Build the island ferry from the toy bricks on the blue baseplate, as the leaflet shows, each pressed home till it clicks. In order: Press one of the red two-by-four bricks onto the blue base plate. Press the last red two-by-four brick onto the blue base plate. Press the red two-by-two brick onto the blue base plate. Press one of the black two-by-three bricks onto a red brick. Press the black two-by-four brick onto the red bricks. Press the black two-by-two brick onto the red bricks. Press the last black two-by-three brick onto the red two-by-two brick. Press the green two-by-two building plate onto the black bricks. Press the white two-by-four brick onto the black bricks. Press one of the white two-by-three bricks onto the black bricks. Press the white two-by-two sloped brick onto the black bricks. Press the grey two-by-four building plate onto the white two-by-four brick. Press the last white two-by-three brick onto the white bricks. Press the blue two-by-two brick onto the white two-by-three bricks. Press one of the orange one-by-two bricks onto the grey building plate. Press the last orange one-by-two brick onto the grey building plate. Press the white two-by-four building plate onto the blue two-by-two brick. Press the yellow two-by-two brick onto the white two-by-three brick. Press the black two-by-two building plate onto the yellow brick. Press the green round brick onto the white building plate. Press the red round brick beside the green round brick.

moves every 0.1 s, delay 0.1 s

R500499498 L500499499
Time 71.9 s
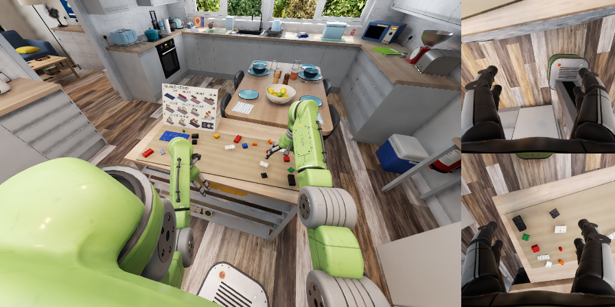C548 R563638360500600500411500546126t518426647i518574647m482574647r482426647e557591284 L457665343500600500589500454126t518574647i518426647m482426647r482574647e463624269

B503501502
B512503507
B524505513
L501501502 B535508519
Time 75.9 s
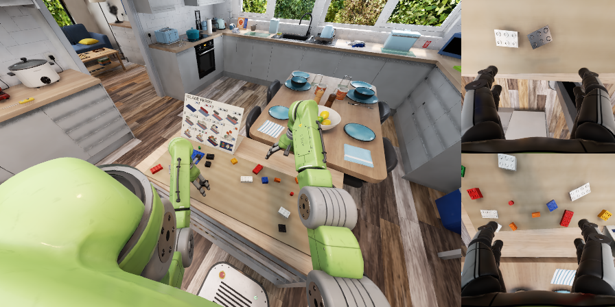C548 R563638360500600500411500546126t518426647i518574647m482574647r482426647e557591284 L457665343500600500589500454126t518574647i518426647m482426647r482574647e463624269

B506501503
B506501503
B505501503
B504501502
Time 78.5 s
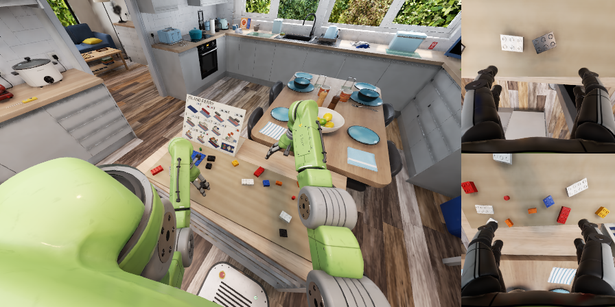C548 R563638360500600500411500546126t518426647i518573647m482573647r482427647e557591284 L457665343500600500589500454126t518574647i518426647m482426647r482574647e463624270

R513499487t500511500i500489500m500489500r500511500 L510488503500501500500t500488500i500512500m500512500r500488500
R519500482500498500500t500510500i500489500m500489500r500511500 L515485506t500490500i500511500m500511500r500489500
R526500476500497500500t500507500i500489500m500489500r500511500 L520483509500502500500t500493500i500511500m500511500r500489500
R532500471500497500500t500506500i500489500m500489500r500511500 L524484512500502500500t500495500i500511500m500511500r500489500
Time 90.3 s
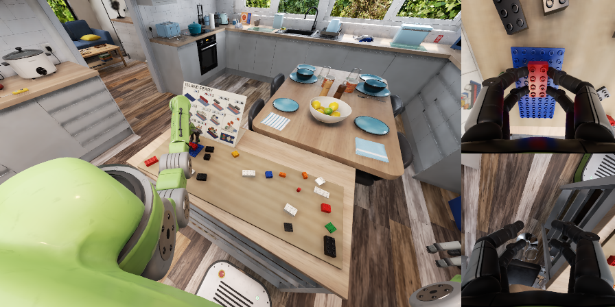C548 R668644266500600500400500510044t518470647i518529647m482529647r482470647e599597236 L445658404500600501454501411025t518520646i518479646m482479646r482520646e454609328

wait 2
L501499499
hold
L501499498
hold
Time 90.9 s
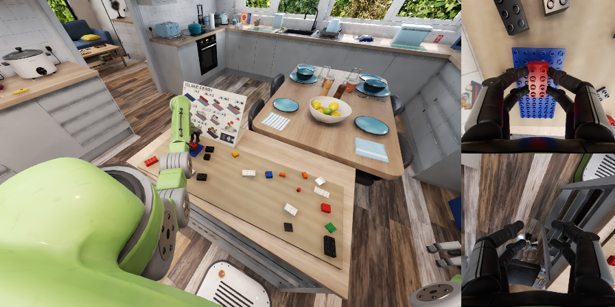C548 R668644266500600500400500510044t518470647i518529647m482529647r482470647e599597236 L445658404500600501454501411025t518520646i518479646m482479646r482520646e455609328

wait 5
L500500499
L500502499
L501502499
L501502498
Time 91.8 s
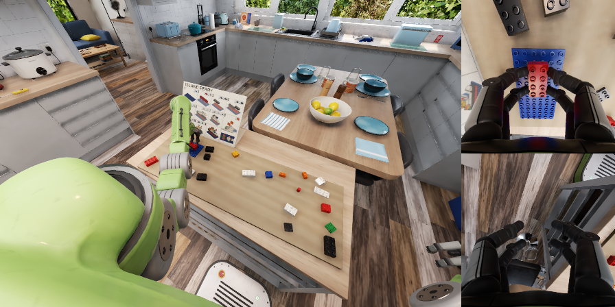C548 R668644266500600500400500510044t518470647i518529647m482529647r482470647e599597236 L446658404500600501454501411025t518520646i518479646m482479646r482520646e455610328

L501502498
L500503498
L500502499
L500501499
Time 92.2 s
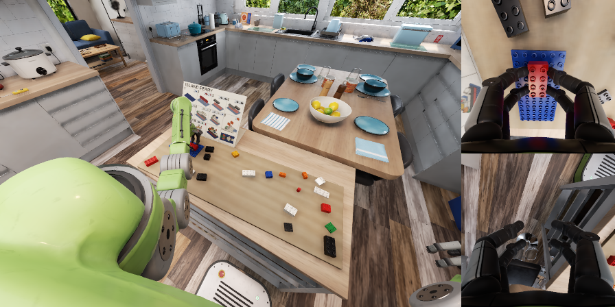C548 R668644266500600500400500510044t518470647i518529647m482529647r482470647e599597236 L446660404500600501454501411025t518520646i518479646m482479646r482520646e455610328

L500501499
hold
L499501499
hold
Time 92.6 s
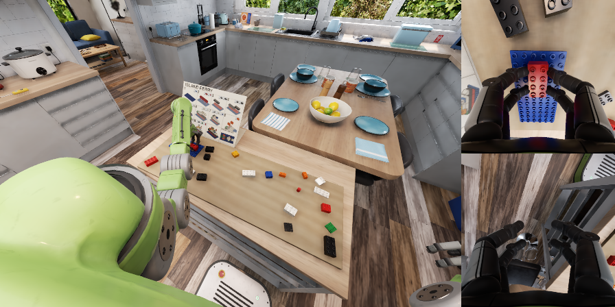C548 R668644266500600500400500510044t518470647i518529647m482529647r482470647e599597236 L446660404500600501454501411025t518520646i518479646m482479646r482520646e455611328

L500500498
hold
hold
L500500499
L500501500
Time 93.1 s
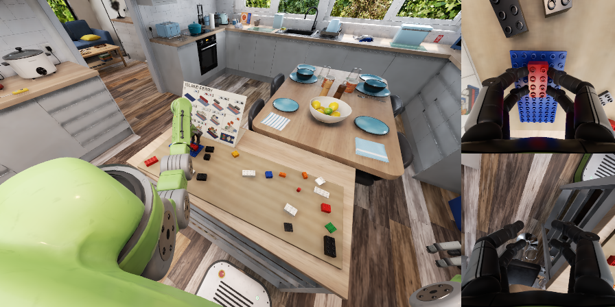C548 R668644266500600500400500510044t518470647i518529647m482529647r482470647e599597236 L446661404500600501454501411025t518520646i518479646m482479646r482520646e455611328

hold
L500502499
L500504499
L500509499
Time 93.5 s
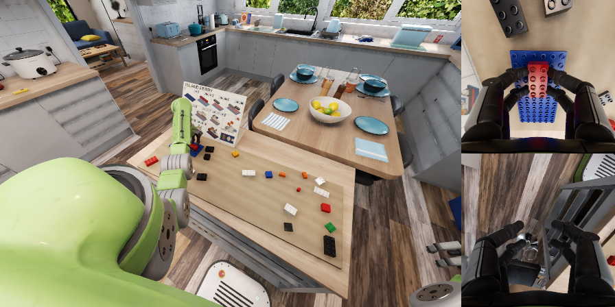C548 R668644266500600500400500510044t518470647i518529647m482529647r482470647e599597237 L446661404500600501454501411025t518520646i518479646m482479646r482520646e455611328

L500514499
L500519499
L499522499i500536481r500464481
L500520499
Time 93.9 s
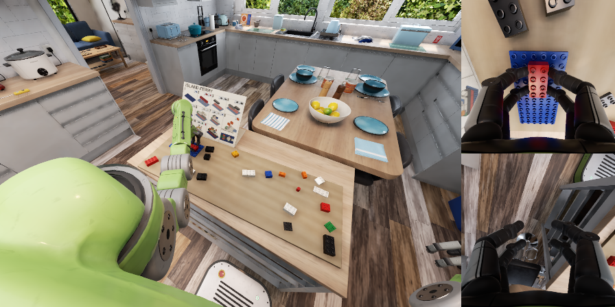C548 R668644267500600500400500510044t518470647i518529647m482529647r482470647e599597238 L446662406500600502454502411024t518520645i518479645m482480645r482521645e455611330

hold
L500520499498501499500
hold
hold
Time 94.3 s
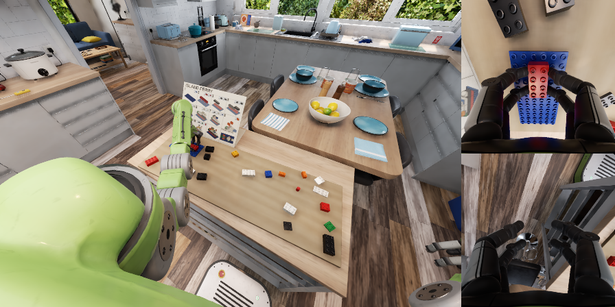C548 R668644267500600501400500510044t518470647i518529647m482529647r482470647e599597239 L446662406500600502453502412024t519520645i518479645m482480645r482521645e455611331

L500515498
L500510498t500480492i500528488m500528488r500472488
L500506499t500493498i500510497m500510497r500490497
L500503498t500501500i500500501m500500501r500500501
L500502498t500501500i500499500m500499500r500501500
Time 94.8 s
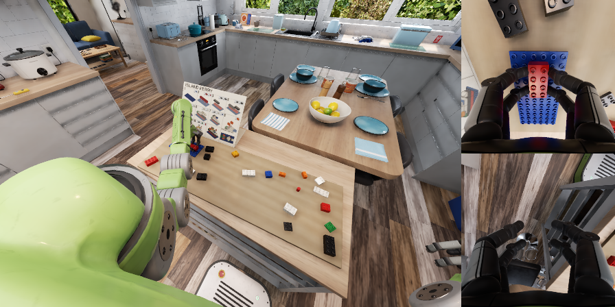C548 R668644267500600500400500510044t518470647i518529647m482529647r482470647e599597237 L446662405501600501453501412026t519521645i518479645m482480645r482522645e455611329

L499501498t500501500i500499500m500499500
Lt500501500i500498500m500498500r500501500
Lt500505500i500495500m500494500r500505500
Lt500507500i500493500m500492500r500507500
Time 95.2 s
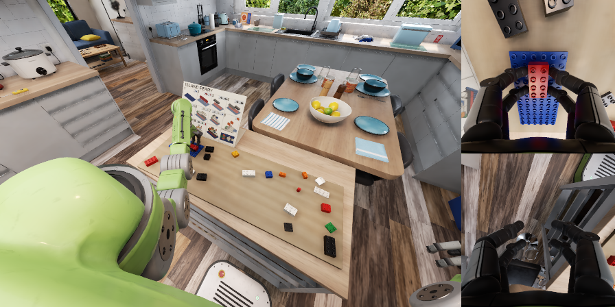C548 R669644266500600500400500510044t518470647i518529647m482529647r482470647e599597236 L446662404501600500453500412030t519523646i518477646m482478646r482523646e455611328

Lt500505501i500495501m500491501r500508501
Li500496501m500493501r500507502
Li500498501m500496501
Lm500501500r500501500
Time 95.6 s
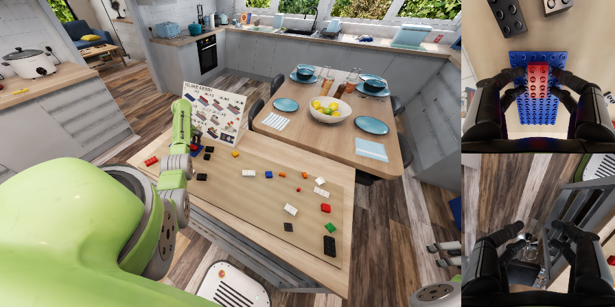C548 R668644266500600500400500510044t518470647i518529647m482529647r482470647e599597236 L446662404501600500453501412042t519530646i518471646m482469646r482531646e455611328

Li500498501r500498500
L500500499i500497501
L500497499r500498500
L499494499500499500500
L496488498500498500500i500499500
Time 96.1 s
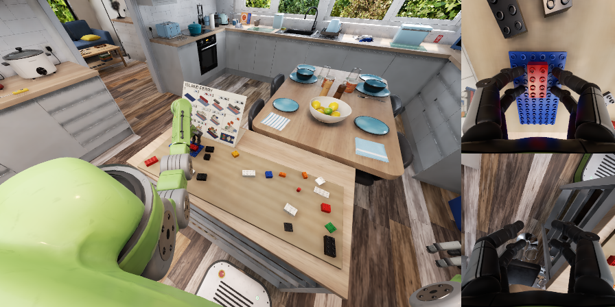C548 R669644266500600500400500510044t518470647i518529647m482529647r482470647e599597236 L446661404501600500454501411044t519530647i518469647m482469646r482530647e455610328

L492483496500495500500i500501500
L485480492500491500500
L478480488500486500500
L469482484500480500500
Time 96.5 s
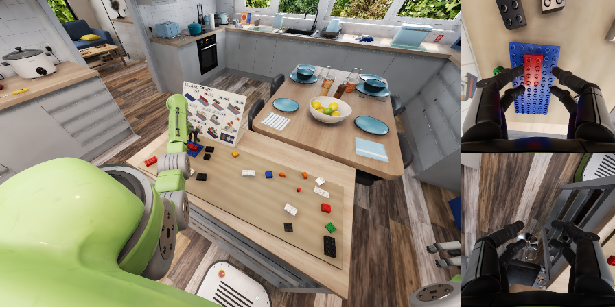C548 R668644266500600500400500510044t518470647i518529647m482529647r482470647e599597236 L442655402501600501462501408044t519529647i518470647m482469646r482530647e453608327

L461485482500475500500
L455490479499471500500
L450496476499468500500
L447499475499467500500
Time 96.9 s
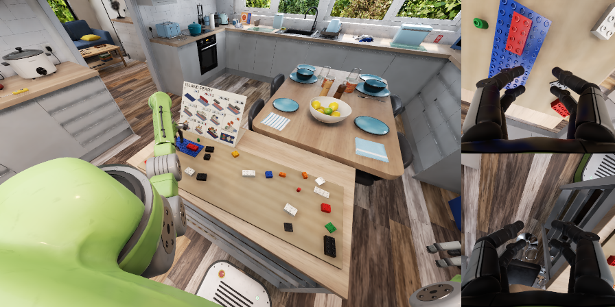C548 R669644266500600500400500510044t518470647i518529647m482529647r482470647e599597236 L423649393501600501504501400043t519529647i518470647m482469646r482530647e445606321

L447501475500467500500
L451504477500469500500e479502489
L457508479500472500500e481504491
L464510482499477500500e485504493
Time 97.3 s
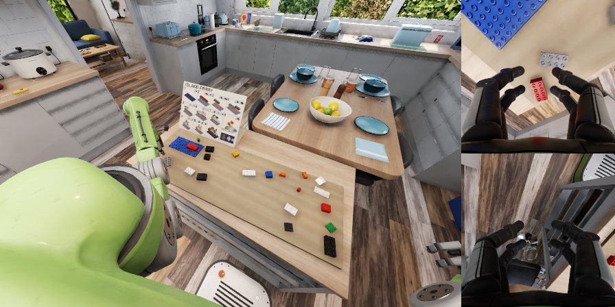C548 R669643266500600500400500510044t518470647i518529647m482529647r482470647e599596237 L403651384501600501547500412043t519529647i518470647m482469646r482530647e436606317

Re501499501 L472510486499481501500e488504495
L480510490500487501500
L487508493500492501500
L494506496500496500500
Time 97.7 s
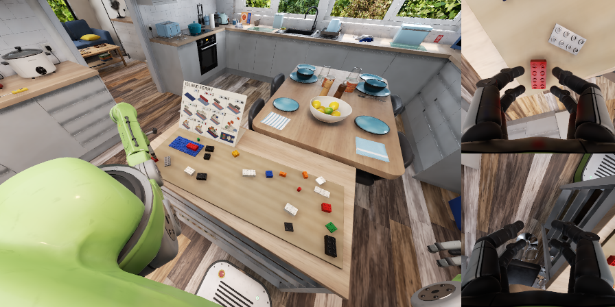C548 R669643266500600500400500510044t518470647i518529647m482529647r482470647e599596236 L394654380501600500563500422043t519529647i518470647m482469646r482530647e432607315

hold
hold
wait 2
L501500498
L501501498
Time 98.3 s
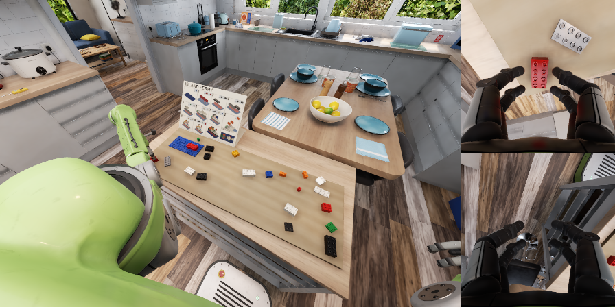C548 R669643266500600500400500510044t518470647i518529647m482529647r482470647e599596236 L393656380501600500565500424043t519529647i518470647m482469646r482530647e432607315

L501504498500500501500
L501506498
L502508498
L501509499
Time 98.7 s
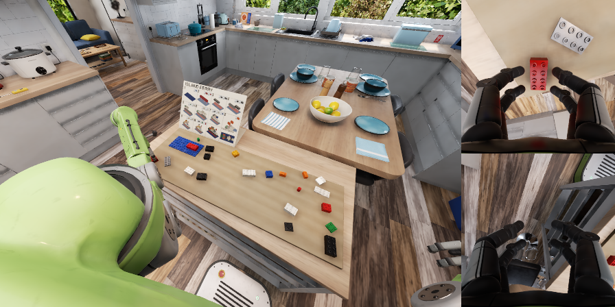C548 R669643266500600500400500510044t518470647i518529647m482529647r482470647e599596236 L394658379500600500565500424043t519529647i518470647m482469646r482530647e432609314

L500509499
L500508499t500497500i500504500m500503500r500497500
L500505499t500492500i500509500m500508500r500491500
L500503499t500488500i500513500m500512500r500488500
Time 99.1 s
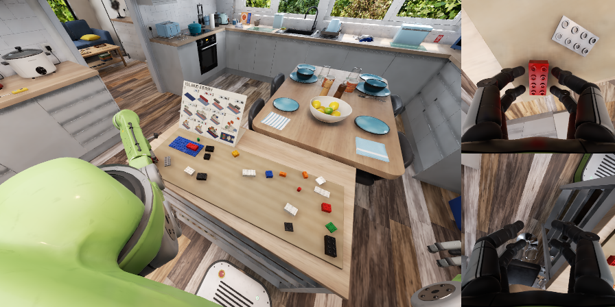C548 R669643266500600500400500510044t518470647i518529647m482529647r482470647e599596236 L394661379500600500565500424040t519528647i518472647m482471646r482529647e433610314

Lt500490500i500508500m500512500r500489500
L500500499t500500499i500501499m500505500r500498500
Lt500489496i500517494m500514495r500485494
Lt500479491i500531486m500528487r500471486
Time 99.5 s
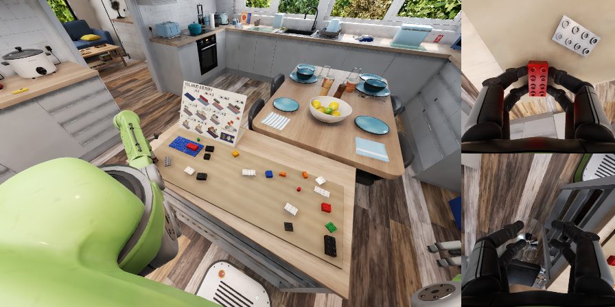C548 R669643266500600500400500510044t518470647i518529647m482529647r482470647e599596237 L394662380500600500565500424029t519522647i518477647m482478647r482522648e433611314

Lt500472486i500540478m500538479r500461478
Lt500472486i500540478
hold
hold
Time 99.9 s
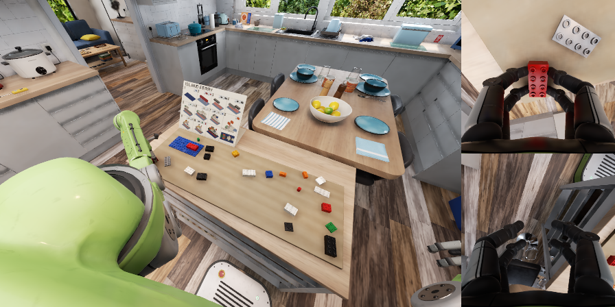C548 R669643266500600500400500510044t518470647i518529647m482529647r482470647e599596237 L394662380500600500565500424025t519520646i518479646m482479646r482520646e433611314

L501496499m500538479
L502492500500502500500
L505486504500505500500
L510481508500509500500
L516478513500514500500
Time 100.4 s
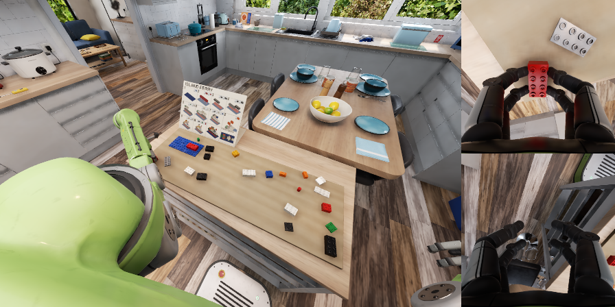C548 R669643266500600500400500510044t518470647i518529647m482529647r482470647e599596236 L395659380500600500562500422025t519520646i518479647m482479646r482520646e433610314

L521478517500520500500
L527478523500525500500
L532481526500529499500
L536486529500532499500
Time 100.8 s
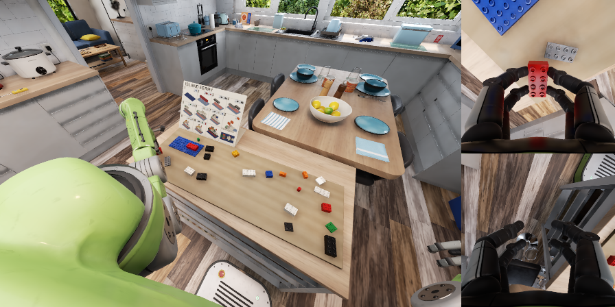C548 R669643266500600500400500510044t518470647i518529647m482529647r482470647e599596237 L403651388499600500540500408025t519520646i518479646m482479646r482520646e436604320

L537492531501533499500
L536499531501533500500
L534504529501531500500
L530509525501528500500
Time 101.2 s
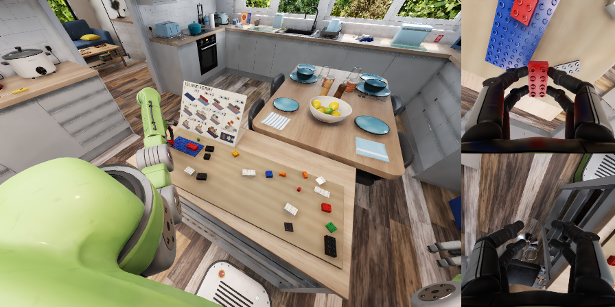C548 R669643266500600500400500510044t518470647i518529647m482529647r482470647e599596236 L420648402500600500489500401025t519520646i518479646m482479646r482520646e443599330

L526512521501523500500
L520515516501518500500
L514515511501513500500
L508514506501507500500
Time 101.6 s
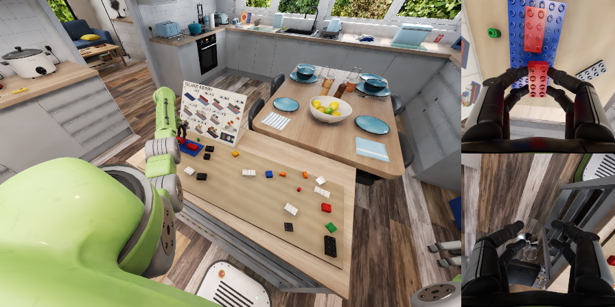C548 R668643266500600500400500510044t518470647i518529647m482529647r482470647e599596236 L430653410500600500459500409025t519520646i518479646m482479646r482520646e447597336

L503512502501503500500
L501508499
L500503499
hold
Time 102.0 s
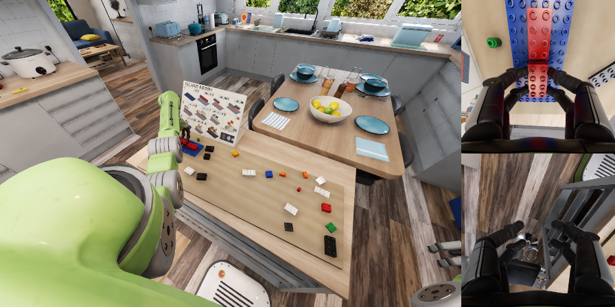C548 R669643266500600500400500510044t518470647i518529647m482529647r482470647e599596236 L431658412500600500455500411025t519520646i518479646m482479646r482520646e447598336

hold
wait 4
L501500498
L502501497500501500500
L502502497
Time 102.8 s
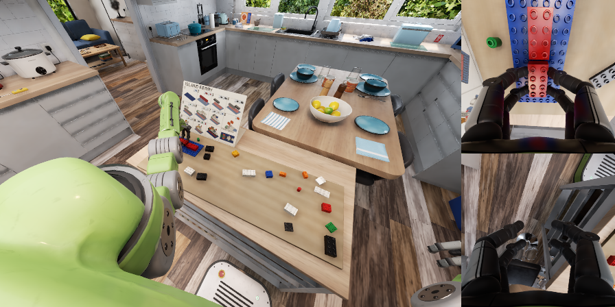C548 R669643266500600500400500510044t518470647i518529647m482529647r482470647e599596236 L431658412500600500455500411025t519520646i518479646m482479646r482520646e447599336

L502501497
L501501498
L501500498
L500501498
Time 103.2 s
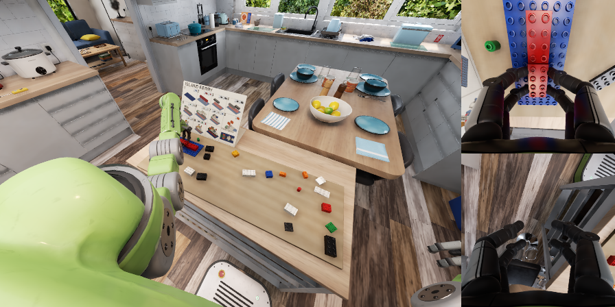C548 R668643266500600500400500510044t518470647i518529647m482529647r482470647e599596236 L432659411500600500454500411025t519520646i518479646m482479646r482520646e448600335

hold
hold
L500500498
hold
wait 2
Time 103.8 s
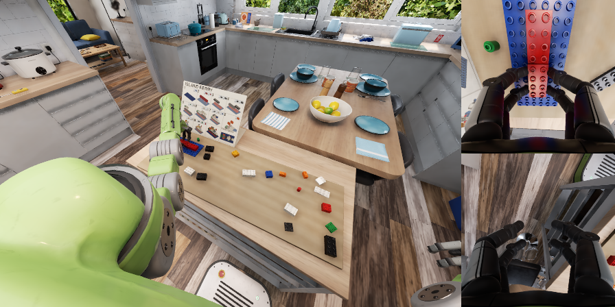C548 R668643266500600500400500510044t518470647i518529647m482529647r482470647e599596236 L432660411500600500454501411025t519520646i518479646m482479646r482520646e448600335

L501500499
L500501499
hold
L500502499
L500504499
L500509499
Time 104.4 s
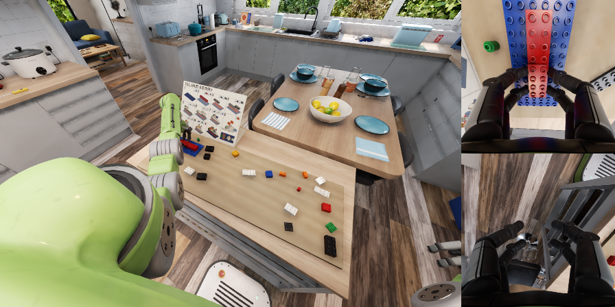C548 R668643266500600500400500510044t518470647i518529647m482529647r482470647e599596237 L432660411500600500454500411025t519520646i518479646m482479646r482520646e447600336

L500514498
L500519498
L500522499
L500520499
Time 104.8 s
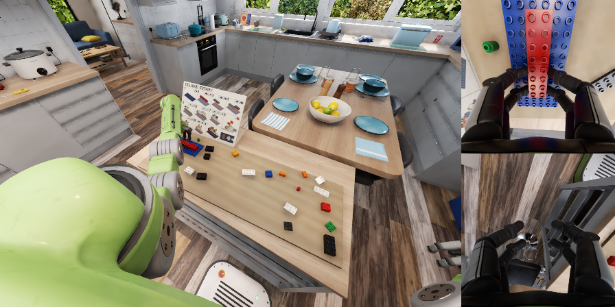C548 R668643267500600500400500510044t518470647i518529647m482529647r482470647e599596238 L431661413500600501454501411024t519520646i518479646m482479646r482520646e447600337

hold
hold
L500515498
L500511498t500479492i500531486m500529487r500470487
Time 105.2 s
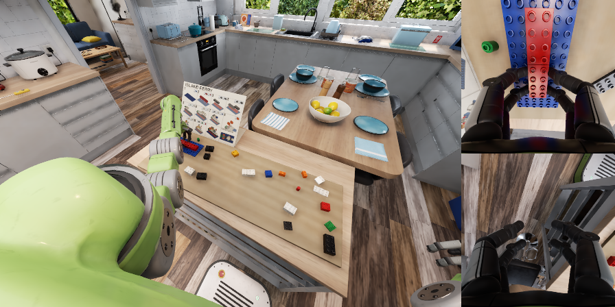C548 R668643267500600500400500510044t518470647i518529647m482529647r482470647e598596239 L431661414500600501454501411024t519520645i518479646m482480646r482520646e447600338

L500506498t500493498i500512497m500511497r500489497
L500503498t500501500i500500501m500500501r500500501
L500502498i500499500m500499500r500501500
L500501498t500501500i500498500m500498500r500501500
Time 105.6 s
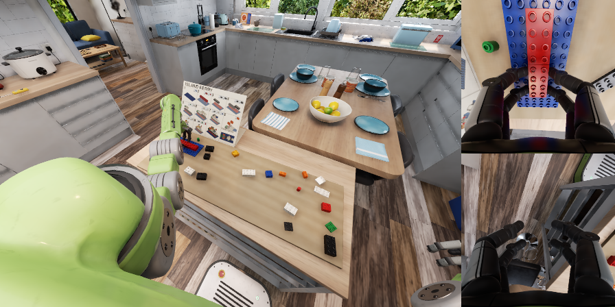C548 R669643267500600500400500510044t518470647i518529647m482529647r482470647e599596237 L432661412500600501454501411027t519522646i518479647m482479646r482522646e448600336

Lt500501500i500498500r500501500
Lt500505500i500493500m500494500r500506500
Lt500508500i500492500m500492500r500508500
Lt500505500i500491500m500492500r500509500
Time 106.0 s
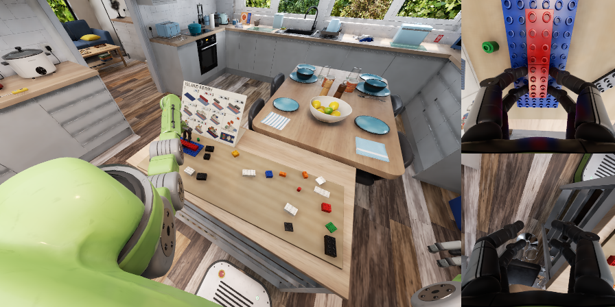C548 R669643266500600500400500510044t518470647i518529647m482529647r482470647e599596236 L432661411500600500454500411035t519526646i518475646m482475646r482525646e448600335

Li500493500m500493500r500507500
Li500497500m500498500r500506500
Li500501500m500501500r500500501
Lt500500501r500498501
Li500502500
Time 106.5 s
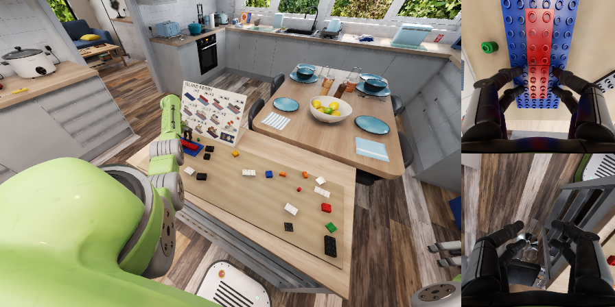C548 R669643266500600500400500510044t518470647i518529647m482529647r482470647e599596236 L432661411500600500454500411045t519530646i518468646m482469646r482533646e448600335

Lr500498500
L500497498e500493500
L501495498e501493499
L504491496e503498498
L510488492
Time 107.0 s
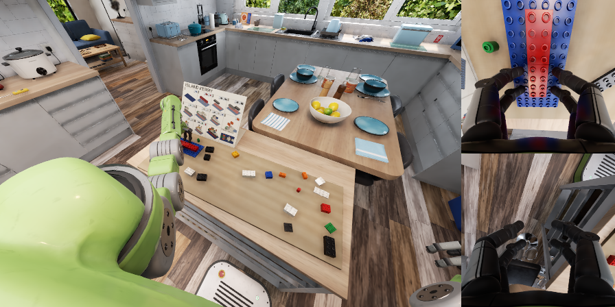C548 R669644266500600500400500510044t518470647i518529647m482529647r482470647e599597236 L432662411500600500454500411044t519530647i518469646m482470646r482530647e448601335

L518484489
L526484484500499500500
L533485480
L540486476499499499500
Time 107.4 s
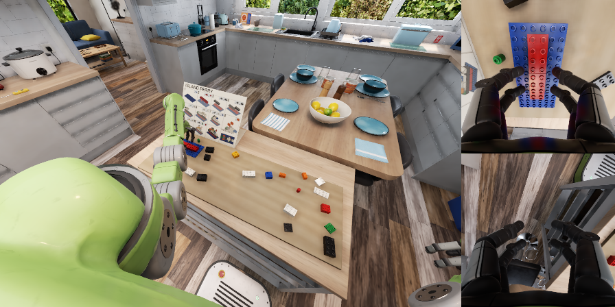C548 R669645266500600500400500510044t518470647i518529647m482529647r482470647e599597236 L440656406500600501455501411044t519530647i518469646m482470646r482530647e453606329

L546490473499499499500
L550495471499498500500
L551498470
L551499470
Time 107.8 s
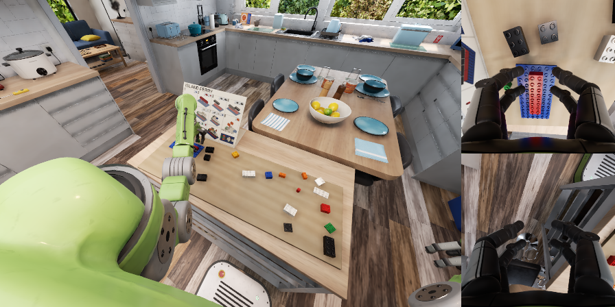C548 R668645266500600500400500510044t518470647i518529647m482529647r482470647e599597236 L459653396500600502456501410044t519530647i518470646m482470646r482530647e463610319

L551500471499499499500e521507480
L551500471499498499500
L551500470
L551500470499498499500
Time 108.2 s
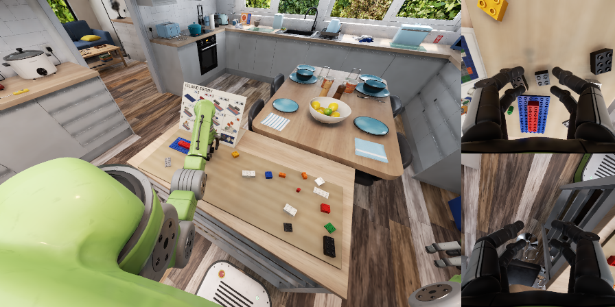C548 R668645266500600500400500510044t518470647i518529647m482529647r482470647e599597236 L477652386500600502458501409044t519530647i518470646m482470646r482530647e469612311

L552500470
L552500471
L551500471499499499500
L550500471
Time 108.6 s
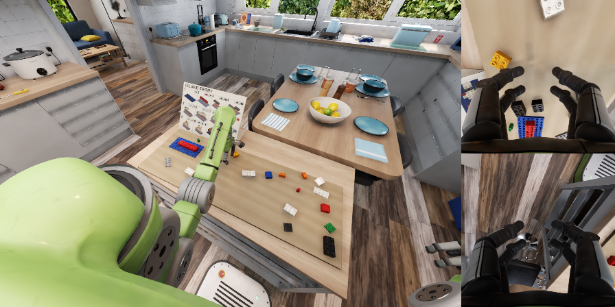C548 R668645266500600500400500510044t518470647i518529647m482529647r482470647e599597237 L498652374500600502459501409044t519530647i518470646m482470646r482530647e476612303

L550500471499498500500
L551500471
L550500471499499499500
L549499471499499499500
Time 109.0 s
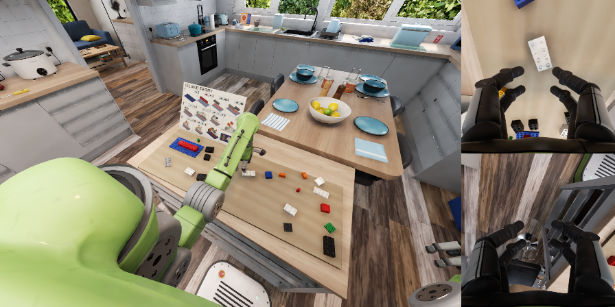C548 R668645266500600500400500510044t518470647i518529647m482529647r482470647e599597237 L520652362500600501461501408044t519530647i518470646m482470646r482530647e483610297

L550499471
L550499471500499499500
L549499471500498499500e523497496
L549499471e524496497
